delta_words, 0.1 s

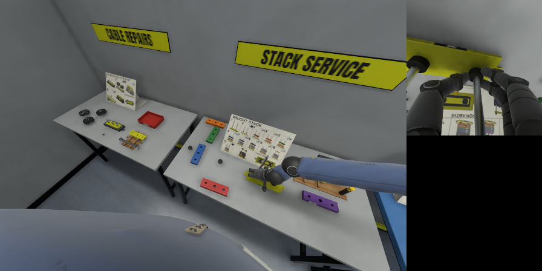R 351 847 394, 5 89 44, -97 -7 25, 22, tips 0 -21 176, 15 23 178, -15 23 178. Base. Camera 892, 0 75 66, 100 1 0

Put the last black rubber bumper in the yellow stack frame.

R down 7 near 1 tipaway 0 close 15t500507498i500494499m500493498 B500500500
